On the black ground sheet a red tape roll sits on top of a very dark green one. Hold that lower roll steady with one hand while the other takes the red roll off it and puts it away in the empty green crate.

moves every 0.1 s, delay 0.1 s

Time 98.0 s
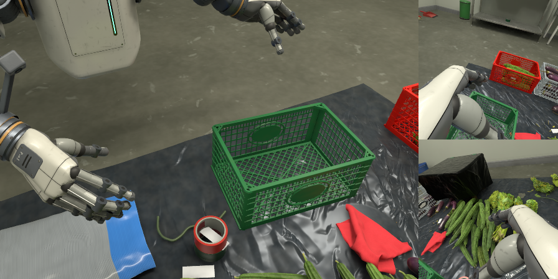C543 R463598334565566538552498415096t515488623i521606624m504606625r487607622l472604602e370600372 L546583428566567466448508415096t515512623i521394624m504394625r487393622l472396602e520523476

hold
R500502500 L500502500
R500506500e500506500 L500506500e500506500
R500509500e500510500 L500509500e500510501
R500507500 L500506500e500507501
R500501500
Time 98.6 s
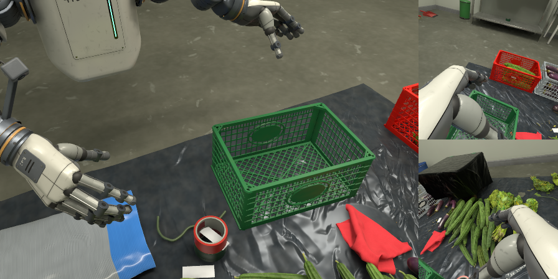C543 R463600334565566538552498415096t515488623i521606624m504606625r487607622l472604602e370602372 L546585428566567466448508415096t515512623i521394624m504394625r487393622l472396602e520526477

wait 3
Lt500502500i500497499m500499500
Lt500509496i500490495m500494497r500497499l500499499
Lt500516491i500483489m500487492r500492495l499494496
Lt503519487i500480485m500480486r500482488l498487490
Lt500516488m500486489r500481486l498484486
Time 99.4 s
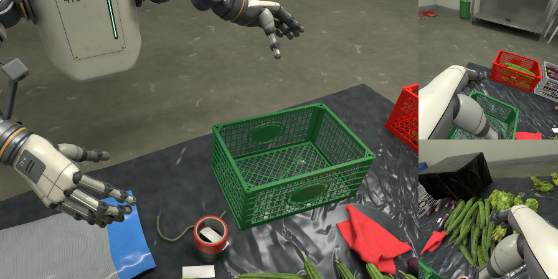C543 R463600334565566538552498415096t515488623i521606624m504606625r487607622l472604602e370602372 L546585428566567466448508415096t515524617i521382618m504385620r487388619l472393601e520526476

Lt500509492i500491492m500491493l498485485
Lt498504496m500494495r500493494l499491490
Lt497501498r500497497
Lt499501499r500498498l499497496
Ll499497496
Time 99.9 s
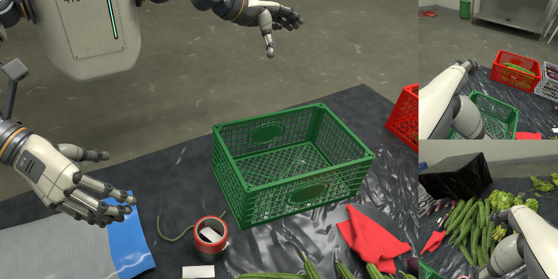C543 R463600334565566538552498415096t515488623i521606624m504606625r487607622l472604602e370602372 L546585428566567466448508415096t514536607i521370607m504370608r487370605l470378587e520526476

R501500501502500499500
R502499502504501498500
R504499504506502497500e499500500
R505498505509502496500e498500500
R506498506512503495500e499501500
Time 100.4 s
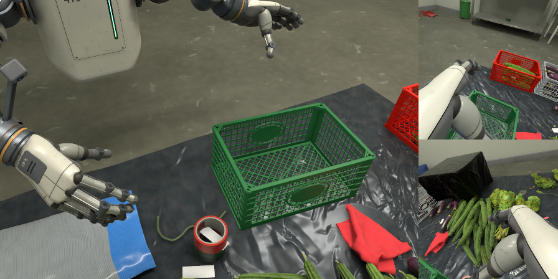C543 R464600336568561542551502414096t515488623i521606624m504606625r487607622l472604602e370602372 L546585428566567466448508415096t515537607i521370607m504369608r487369604l470377586e520526476

R507497507515504494500e499501501
R508497508517504493500e498501501
R509497508520505492500e498501502
R509497508523506492500e498502502
R509496508526506491500e498502502
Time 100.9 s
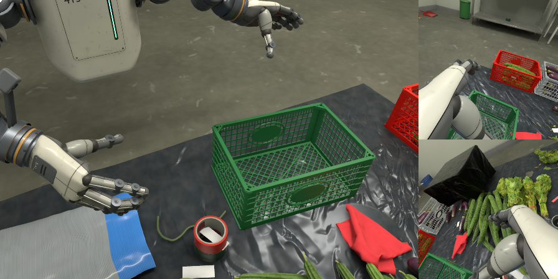C543 R469597340578536551545524414096t515488623i521606624m504606625r487607622l472604602e369603373 L546585428566567466448508415096t515537607i521370607m504369608r487369604l470376585e520526476

R509496508528506491500e498503502
R509496507531506491500e498502502
R508496506534507491500e498502502
R507497504537508491500e497502503
R507498503540508492500e497503503
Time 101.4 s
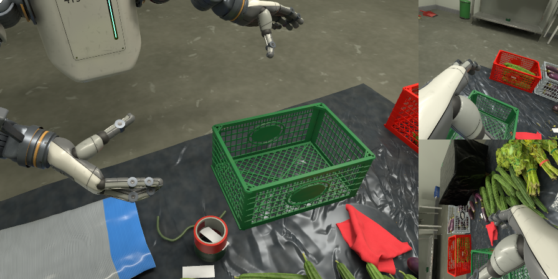C543 R474593344587492548543562434096t515488623i521606624m504606625r487607622l472604602e368604374 L546585428566567466448508415096t515537607i521370607m504369608r487369604l470376585e520526476

R506500500542507492500e498503502
R505502498544507492500e497503503
R504506497546508493500e496502503 L500500500
R503509495548508494500e496502503
R502512494551508494500e497503503
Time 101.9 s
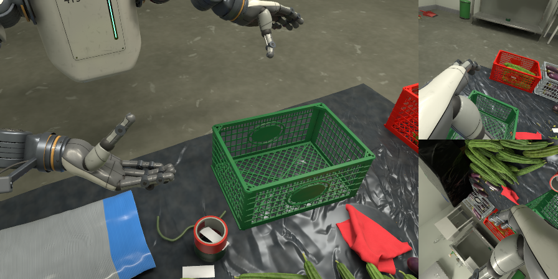C543 R477593342588453510548587493096t515488623i521606624m504606625r487607622l472604602e366606375 L546585428566567466448508415096t515537607i521370607m504369608r487369604l469376585e520526477

R501516494552508494500e497503504
R500520494554508494500e496503504
R499524494554508494500e496503503
R498527495554508495500e496503503
R497530496555508495500
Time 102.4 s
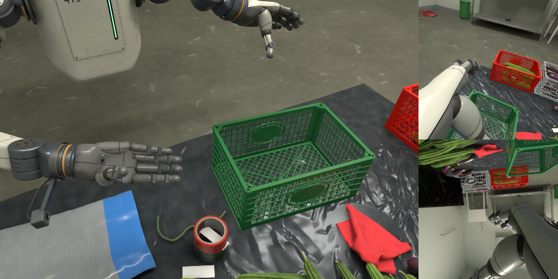C543 R477604336579464450561552560096t515488623i521606624m504606625r487607622l472604602e365607377 L546585428566567466448508415096t515537607i521370607m504369608r487369604l469376585e520526477

R496533498556509494500
R495536501556510495500
R494536504555511495500
R494535505553511494500
R493536507552512494500
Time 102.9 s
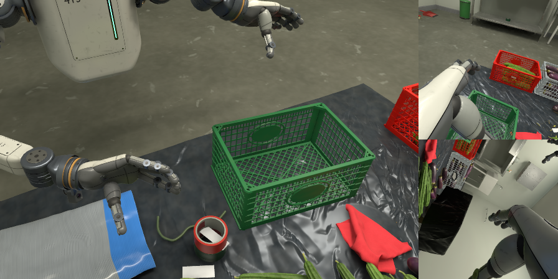C543 R474625336566525429575475561096t515488623i521606624m504606625r487607622l472604602e362609379 L546585428566567466448508415096t515537607i521370607m504369608r487369604l469376584e520526477

R492536509552513494500
R492535511550514495500
R491534511547515495500
R491532511545516495500e497502504
R490531512543516495500e497501503
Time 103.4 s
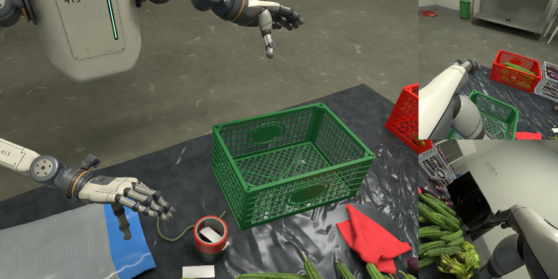C543 R469646342556573461578437494096t515488623i521606624m504606625r487607622l472604602e361610381 L546585428566567466448508415096t515537607i521370607m504369608r487369604l469376584e520526477

R490528511540517495500e497500502
R489528512538517496500
R489525512535517497500
R489524511532517498500e497501502
R490521510528516498500e498500501
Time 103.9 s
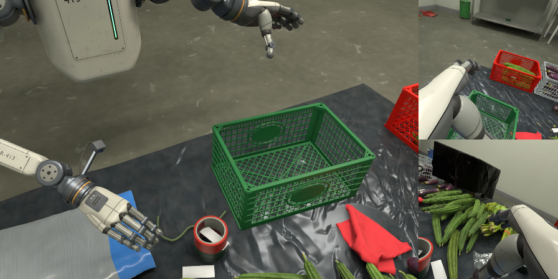C543 R463661350556583501561460432096t515488623i521606624m504606625r487607622l472604602e359611383 L546585428566567466448508415096t515537607i521370607m504369608r487369604l469376584e520526477

R490519509526515498500e498499501
R490518509524515499500e498500501
R491516508520513499500e498501501
R492514508517511499500e499500501
R493512506514510500500e499500501
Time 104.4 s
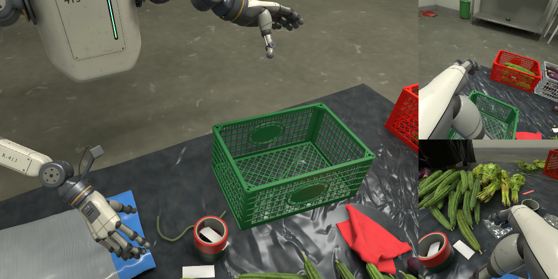C543 R458671356562576521538495407096t515488623i521606624m504606625r487607622l472604602e358611384 L546585428566567466448508415096t515537607i521370607m504369608r487369604l469376584e520526477

R494510504511509501500e500500501
R495508504509507500500
R497505503506504500500
R499503501503502500500
hold
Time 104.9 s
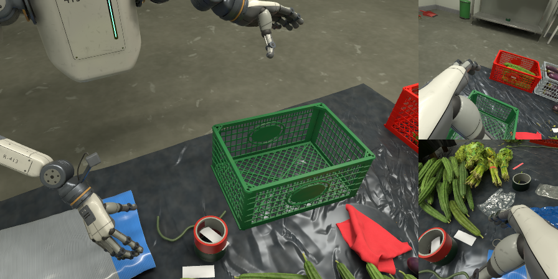C543 R455675358565572525525511404096t515488623i521606624m504606625r487607622l472604602e358611385 L546585428566567466448508415096t515537607i521370607m504369608r487369604l469376584e520526476

R500500500
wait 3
L500503500499499502500
L499508500496498504500
L499515500494497506500
L498521500492496509500e505509506
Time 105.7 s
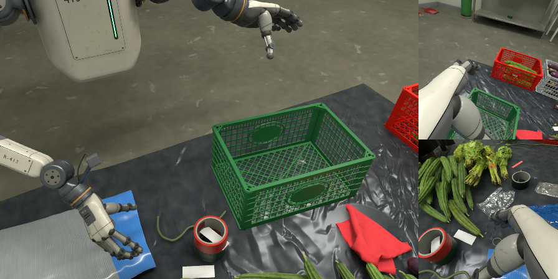C543 R455675358565572525525511404096t515488623i521606624m504606625r487607622l472604602e357611385 L546588428564568464449502414096t515537607i521370607m504369608r487369604l469376584e522528477

L497526500489494513500e505512509
L494530500486492515500e507516511
L491535499484490517500e509519512
L488539497482488520500e509523513
L483541495480485523500e509526515
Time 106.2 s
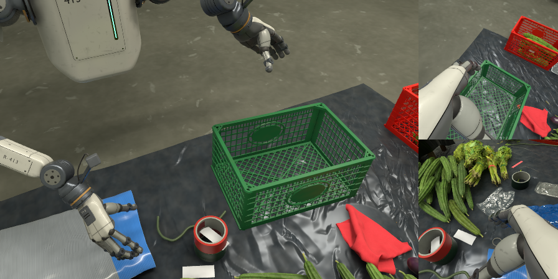C543 R455675358565572525525511404096t515488623i521606624m504606625r487607622l472604602e357611385 L542604427550574455466469411096t515537607i521370607m504369608r487369604l469376584e526537483

L479542494479482525500e508530515
L474542491478478527500e507533516
L470540488478476529500e505536517
L467538485478473531500e503539518
L465534481478469534500e500543518
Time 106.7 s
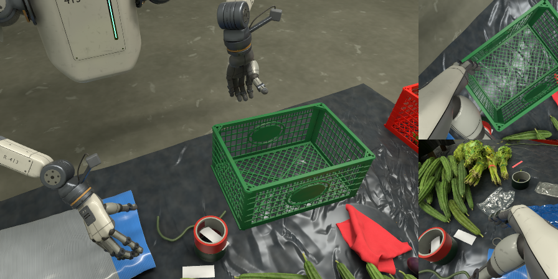C543 R455675358565572525525511404096t515488623i521606624m504606625r487607622l472604602e357611385 L527627421534573441525432431096t515537607i521370607m504369608r487369604l469376584e529555491

L463529478479467536500e497544517
L462524475480464538500e493546516
L464519473482462539500e490546514
L467513471483461541500e486546513
L471509470485460544500e482547512
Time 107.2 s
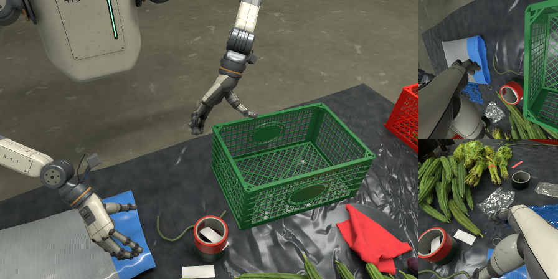C543 R455675358565572525525511404096t515488623i521606624m504606625r487607622l472604602e357612385 L507640408526571434593463497096t515537607i521370607m504369608r487369604l469376584e525580500

L476506472487461545500e477547511
L482504473488460546500e473546509
L487503475490460546500e470543507
L491504478491462546500e468540505
L495506482491463546500
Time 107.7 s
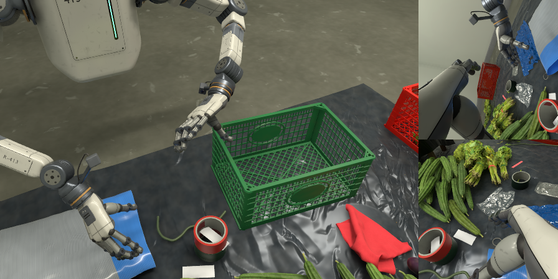C543 R455675358565572525525511404096t515488623i521606624m504606625r487607622l472604602e357611385 L496642393513574434564545563096t515537607i521370607m504369608r487369604l469376584e511603504

L497509485492464546500
L498511489493465545500e462531499
L499514493494467542500e465526497
L498516496494469539500e464523495
L496519499495470537500e463520494
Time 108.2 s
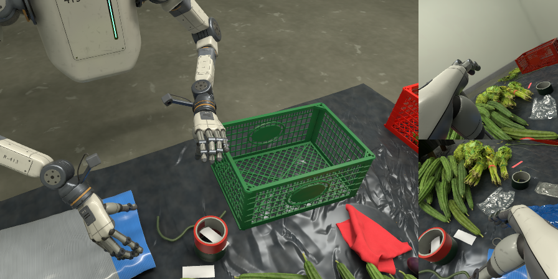C543 R455675358565572525525511404096t515488623i521606624m504606625r487607622l472604602e357612385 L494648386496568427465567565096t515537607i521370607m504369608r487369604l469376584e490619503

L494520501496472535500e465516493
L492521503497474532500e467514493
L489520504497476529500e470511492
L488518505498479526500e472508492
L487516505499482522500e475506493
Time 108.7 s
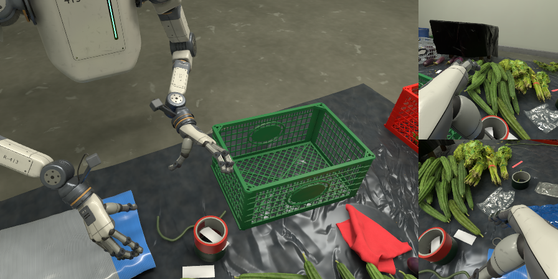C543 R455675358565572525525511404096t515488623i521606624m504606625r487607622l472604602e357611385 L490658387494559419409529528096t515537607i521370607m504369608r487369604l469376584e473626499

L487515504499484519500e479505493
L488513504499486516500e482504493
L489510503500488513500e485503494
L491507503500491509500e489502496
L494505502500494506500
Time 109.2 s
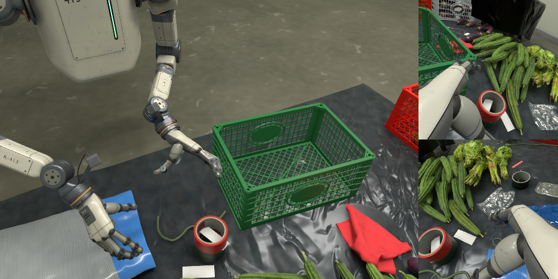C543 R455675358565572525525511404096t515488623i521606624m504606625r487607622l472604602e357612385 L484664389497556417400498502096t515537607i521370607m504369608r487369604l469376584e463628496

L496503501
L499501500500499501500
L500500500500500501500
hold
hold
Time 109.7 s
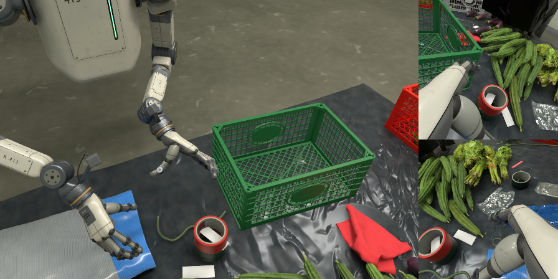C543 R455675358565572525525511404096t515488623i521606624m504606625r487607622l472604602e357612385 L483665389498556417400493498096t515537607i521370607m504369608r487369604l469376584e462628496

R501501501 L501502500501500500500t501495504i500508506m500508506r500507506l502507507e505501498
R503502502500501501500 L503505499502499500500t501488509i500513510m500512510r500512510l502511511e509502496
R505505503499502501500 L506510498503498500500i500513510m500512510r500512510l502511511e512503492
R507507504499503501500 L508514498505497500500t500491507i500512509m500512509r500512509l500508507e514504489
R509510505499503501500 L510519497506496501500t500494504i500511507m500512507r500512507l500506504e514505485
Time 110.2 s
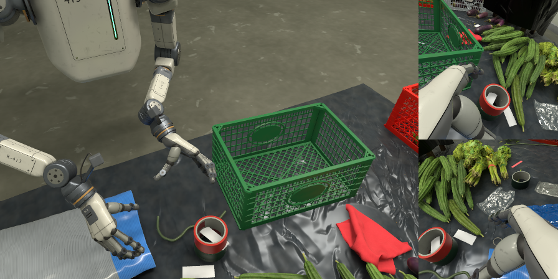C543 R457677359565573524523511403096t515488623i521606624m504606625r487607622l472604602e359614387 L485669389500559419400493496096t515526615i521383617m504381618r487381614l472388597e467629492

R511511506498504501500 L513523497507495501500t500496503i500507504m500506504r500506503e508505483
R513512507498504502500 L514525497508494501500t500496502i500504502m500505502r500505502e501505482
R513512507498504502500 L513525497509494501500t500495503m500502501r500502501e498505480
R513512506498504502500 L513526496508494502500t500495502i500503501m500503501
R512512507499504502500 L513525495508495501500t500488503i500509503m500505501
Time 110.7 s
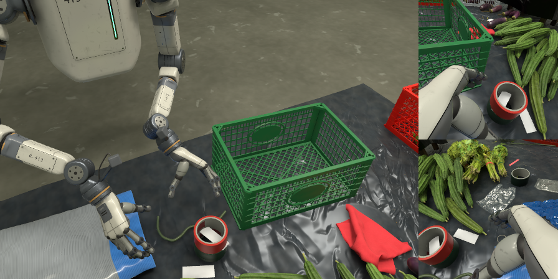C543 R463683362564575517516508402096t515488623i521606624m504606625r487607622l472604602e367622393 L492682387506570429401493485096t515518620i521391623m504391624r487391620l472394601e468632482

R511510506499504501500 L511523494507496501500t500497501i500501500m500501500
R509508505499503501500e511507507 L509520494505496501500t500490502i500504501m500502500
R506505503499502501500e508503503 L505516494503497501500t500504500i500495499m500497500
R504503502 L503512494502499500500
L502508495
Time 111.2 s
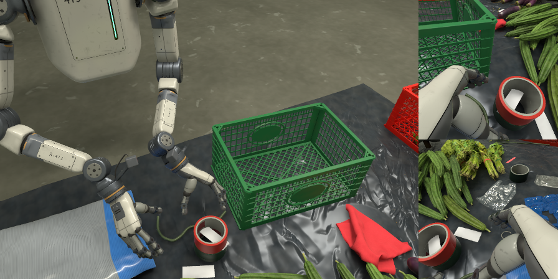C543 R468687364563577512510507401096t515488623i521606624m504606625r487607622l472604602e373625397 L497693384509576436403493477096t515511623i521394624m504393625r488391620l472394601e468633473

L501505497
L500502499
hold
hold
L502503497
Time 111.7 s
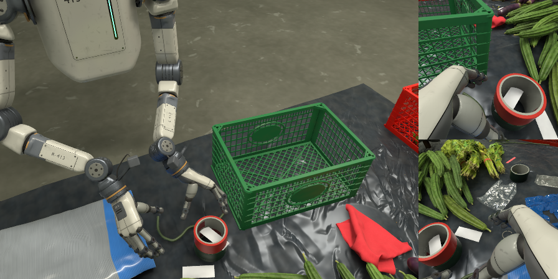C543 R468687365563577512510507401096t515488623i521606624m504606625r487607622l472604602e373625397 L498695383510576436403493478096t515515622i521392623m504392625r488391620l472394601e468633471

L504507494
L506513490
L506518487
L504518486
L502516487
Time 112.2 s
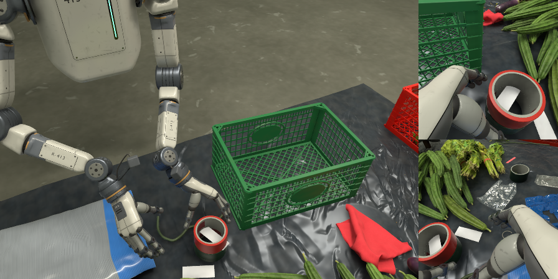C543 R468687365563577512510507401096t515488623i521606624m504606625r487607622l472604602e373625397 L500702377510576436403494478096t515515622i521392623m504392625r488391620l472394600e469633461

L501511491
L501506495
L500503498
hold
hold
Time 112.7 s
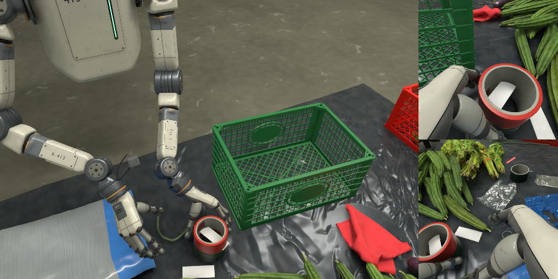C543 R468687365563577512510507401096t515488623i521606624m504606625r487607622l472604602e373625397 L501706374510576436403494478096t515515622i521392623m504392625r488391620l472394600e469632456

hold
L500500500t500486502i500512502m500513501r500511501l500508505
hold
Lt499490501i500508501m500512500r500512501
Lt499495500i500501500l500504502
Lt499500500i500499500m500505500r500506500l500507503
Lt500498500i500502500m500501500r500505500
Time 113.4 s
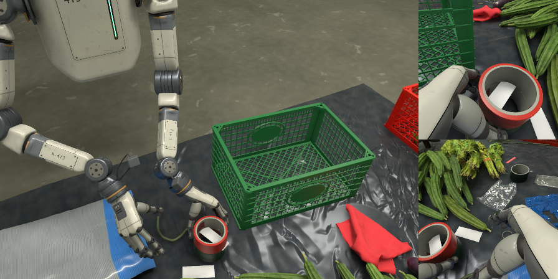C543 R468687365563577512510507401096t515488623i521606624m504606625r487607622l472604602e373625397 L501706374510576436403494478083t515502624i521402625m504406625r488405622l472402606e469632456

Lt501494501i500505501m500501500
Lt501488501i500507501m500501500
hold
L499500500i500507501m500502500r500501500l500501501
L497500500t500490501i500508501r500502500
L494500500
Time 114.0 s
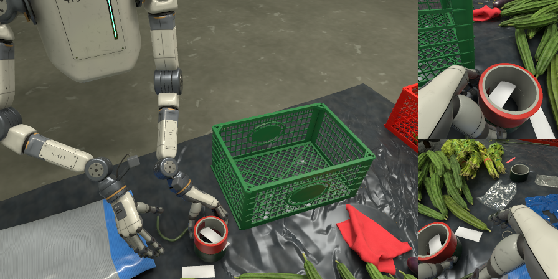C543 R468687365563577512510507401096t515488623i521606624m504606625r487607622l472604602e373625397 L501706374510576436403494478079t515499624i521403625m504408625r488410621l472408608e469632456

L492500500m500502500
L490500500e500500500
L489499500e501500500
L490499499e500500499
L491500499
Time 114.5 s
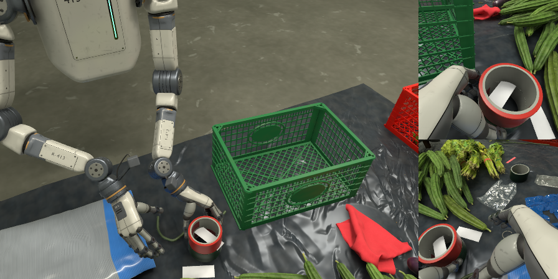C543 R468687365563577512510507401096t515488623i521606624m504606625r487607622l472604602e373625397 L496706374510576436403494478079t515499625i521403625m504408625r488411621l472411609e468632456

L492500499
L494500500
L496500500
L498500500e503500500
hold
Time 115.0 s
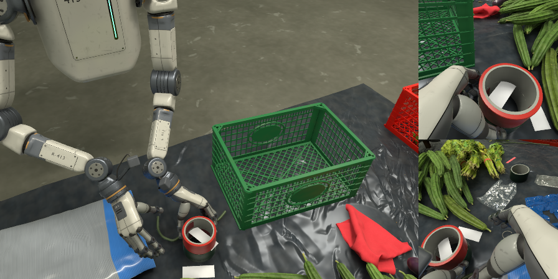C543 R468687365563577512510507401096t515488623i521606624m504606625r487607622l472604602e373625397 L492706374510576436403494478079t515499625i521403625m504408625r488411621l472411609e468632455

L500499500
hold
hold
Lt500495500i500504500m500501500l500499500
Lt501500500i500499500m500500501l500500501
Lt500502500i500498500m500498500r500498500l500498499
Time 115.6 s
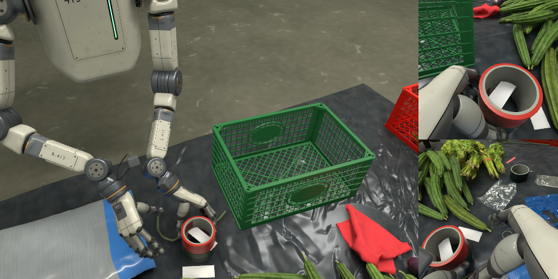C543 R468687365563577512510507401096t515488623i521606624m504606625r487607622l472604602e373625397 L492706374509576436403494478080t514500624i521402625m504408625r488411621l472410609e468632455

Lt500504501i500497501m500496500r500495500l500496499
Lt500510499i500491499m500488500r500483500l499486494
Lt501518493i500484493m500480495r500481497l499479489
Lt501516493i500489494m500483495r500482496l500485491
Li500491495r500488495l501493495
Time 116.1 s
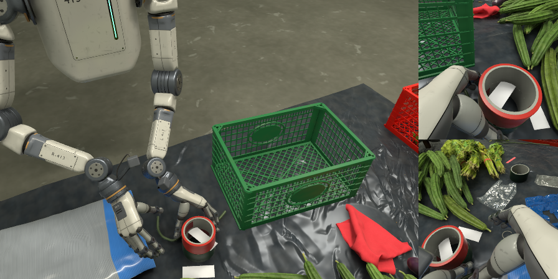C543 R468687365563577512510507401096t515488623i521606624m504606625r487607622l472604602e373625397 L492705374510576436403494478096t515517620i521390622m504389622r488391619l472392600e468632455

Lt500504498i500494496l500495497
hold
hold
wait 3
L500499500
L500497501
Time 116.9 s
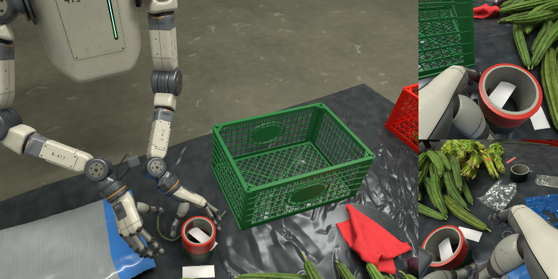C543 R468687365563577512510507401096t515488623i521606624m504606625r487607622l472604602e373625397 L492705374510576436403494478096t515521618i521387621m504386621r487384616l472389598e468632455

L500495504
L500492506
L500488507501502500500
L500485506501506499500
L502483504502510497500
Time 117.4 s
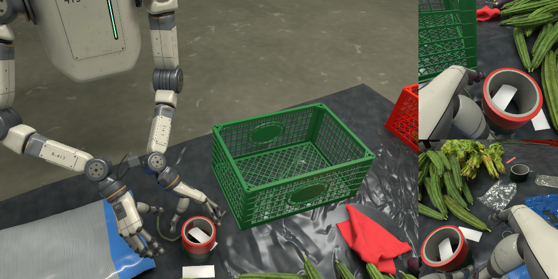C543 R468687365563577512510507401096t515488623i521606624m504606625r487607622l472604602e373625397 L492701376508577437402494480096t515521618i521387621m504386621r488384616l472389598e469633463

L502481502503513496500
L503481501503516496500
L503481500503517496500
L502481499504518495500e525495515
L502480499504518495500
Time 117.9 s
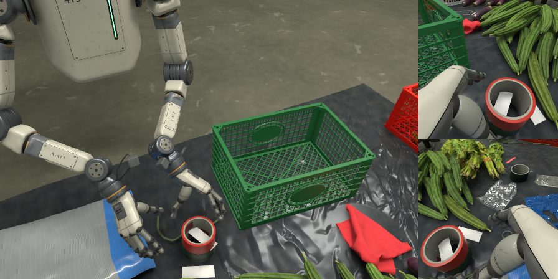C543 R468687365563577512510507401096t515488623i521606624m504606625r487607622l472604602e373625397 L492691378498580441400502507096t515521618i521387621m504386621r488384616l472389598e479632473

L503482499504517496500
L504485497504517497500
Re500498496 L503490497503514498500
Re501494490
Re502491485
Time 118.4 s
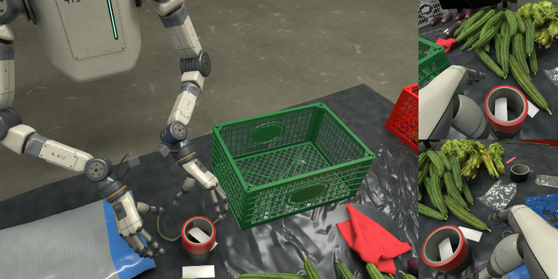C543 R468687365563577512510507401096t515488623i521606624m504606625r487607622l472604602e373624395 L493684378487585449407507535096t515521618i521387621m504386621r488384616l472389598e490628476

Re502490483
Re503490483 L501500500500500500500
Re504490483
R500501500e504492487 L502499497501504500500
R501501500e503496494 L503499494503511500500
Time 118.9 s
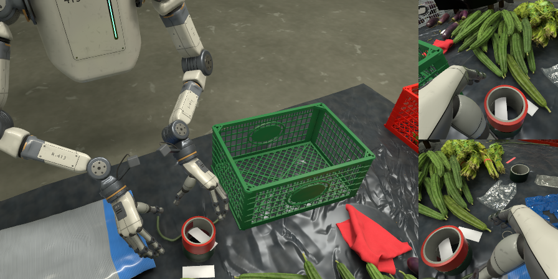C543 R468687364563577512510507401096t515488623i521606624m504606625r487607622l472604602e375619386 L493684378486585449407507536096t515521618i521387621m504386621r488384616l472389598e491628476

R504504501 L505498492505516500500
R509510503 L505499491506517500500
R513515503501499500500 L505498491505518500500
R517519503502499500500 L505498491505518500500
R519521504502499500500 L506499491506517499500
